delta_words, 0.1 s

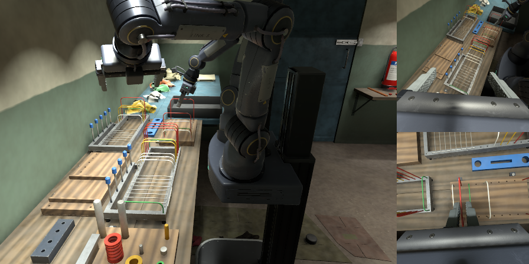R -96 389 1262, -41 91 -1, 4 3 100, 13. L -157 137 609, -25 64 72, 94 0 33, 110. Base. Camera 1445, 0 39 92, 100 0 0

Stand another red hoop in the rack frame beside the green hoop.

R right 9 down 17 near 6 tipnear 1 L right 0 tipaway 0 B500500500
